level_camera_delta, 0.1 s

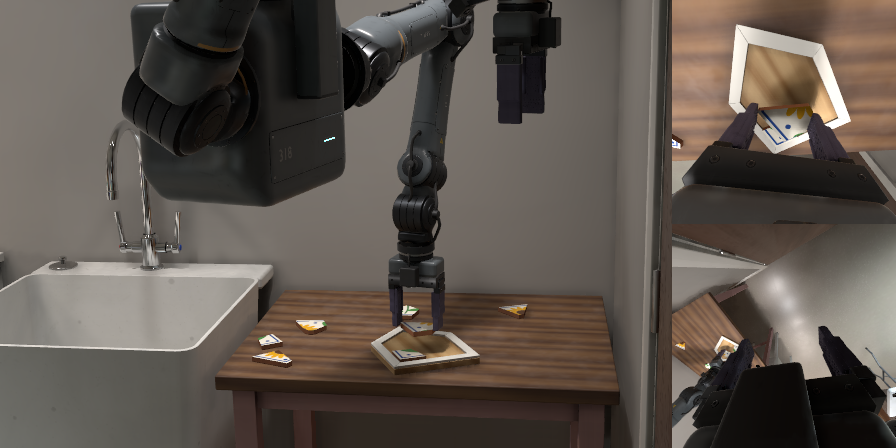R 232 167 1353, 0 100 0, -43 0 -90, 94. L 131 627 1905, 0 100 0, 90 0 -43, 70. Base. Camera 1496, -1 22 97, 100 4 0

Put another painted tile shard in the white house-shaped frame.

R500500500 L472510506500506500491 B500500500
